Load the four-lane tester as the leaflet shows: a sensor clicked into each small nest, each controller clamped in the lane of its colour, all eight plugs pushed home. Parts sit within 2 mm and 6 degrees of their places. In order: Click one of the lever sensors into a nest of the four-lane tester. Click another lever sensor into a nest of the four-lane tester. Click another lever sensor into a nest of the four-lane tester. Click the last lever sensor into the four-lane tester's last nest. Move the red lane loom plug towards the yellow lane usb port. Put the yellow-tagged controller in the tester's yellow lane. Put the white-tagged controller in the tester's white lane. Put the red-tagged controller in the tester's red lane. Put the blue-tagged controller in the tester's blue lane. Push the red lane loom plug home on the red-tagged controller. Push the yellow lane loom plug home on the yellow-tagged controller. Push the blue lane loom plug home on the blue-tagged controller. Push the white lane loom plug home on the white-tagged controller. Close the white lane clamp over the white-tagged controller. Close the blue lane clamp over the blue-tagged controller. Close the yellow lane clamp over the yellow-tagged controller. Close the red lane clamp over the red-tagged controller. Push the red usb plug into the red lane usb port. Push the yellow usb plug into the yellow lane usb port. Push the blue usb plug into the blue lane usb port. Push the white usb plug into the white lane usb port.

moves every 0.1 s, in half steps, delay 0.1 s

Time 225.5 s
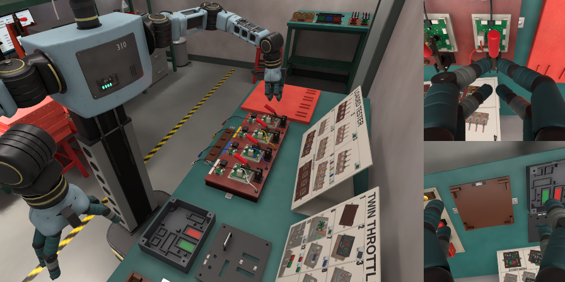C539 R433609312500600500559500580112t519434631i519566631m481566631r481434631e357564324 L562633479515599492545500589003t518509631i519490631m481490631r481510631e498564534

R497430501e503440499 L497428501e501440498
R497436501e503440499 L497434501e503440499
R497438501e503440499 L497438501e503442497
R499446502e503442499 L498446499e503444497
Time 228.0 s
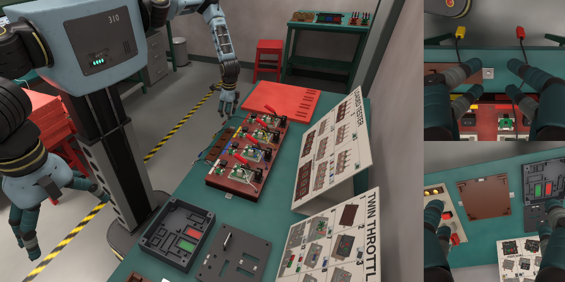C539 R433593312500600500559500580112t519434631i519566631m481566631r481434631e357548324 L511662490495600503545499589027t518522631i519478631m481478631r481522631e494551537

L490506503499500502500
hold
hold
hold
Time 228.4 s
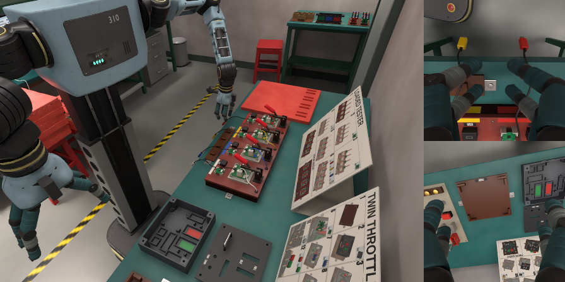C539 R433593312500600500559500580112t519434631i519566631m481566631r481434631e357548324 L509663491494600503545500589027t518522631i519478631m481478631r481522631e494551537

L496506524502502505500
L493516549505502513500
L491532581508504523500
L488548597510504528500
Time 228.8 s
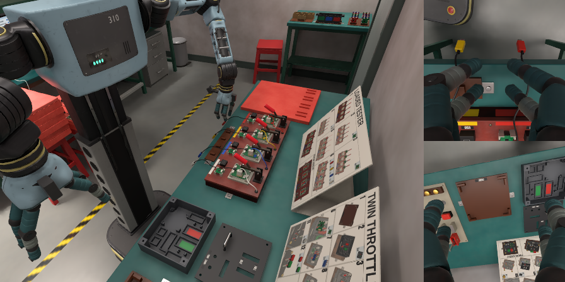C539 R433593312500600500559500580112t519434631i519566631m481566631r481434631e357548324 L508665495490599505546500589027t518522631i519478631m481478631r481522631e494551537

L490566582510504523500
L490580556
L493578527504502506500
R498500499 L493564512
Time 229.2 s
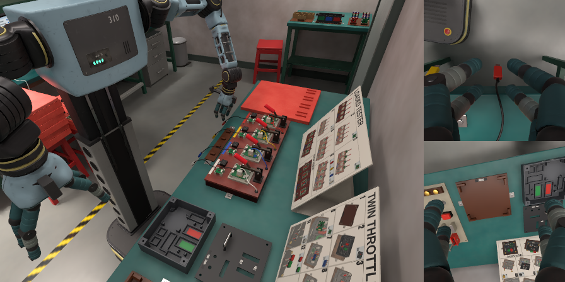C539 R433593312500600500559500580112t519434631i519566631m481566631r481434631e357548324 L507676507478597510547502588027t518522631i519478631m481478631r481522631e498557533

L496540505
hold
hold
hold
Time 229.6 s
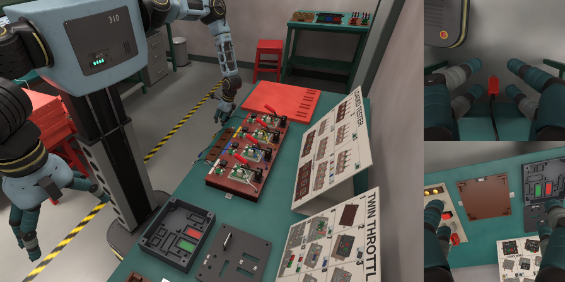C539 R433593312500600500559500580112t519434631i519566631m481566631r481434631e357548324 L506682508477597510548502588027t518522631i519478631m481478631r481522631e499560530

hold
hold
L498496499t500495500i500506500m500506500r500495500
L496494498
Lt500495500i500506500r500495500
